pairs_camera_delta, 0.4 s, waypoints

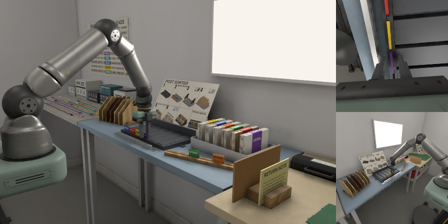R -112 109 1396, 0 98 21, 77 -14 62, 26. Base. Camera 1238, 0 -98 -21

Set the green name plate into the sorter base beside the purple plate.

position x=+28 y=-25 z=-38 rotation rx=+0.3 ry=-0.3 rz=-0.2 | base forward=+0 left=+0 turn_left=+0.0
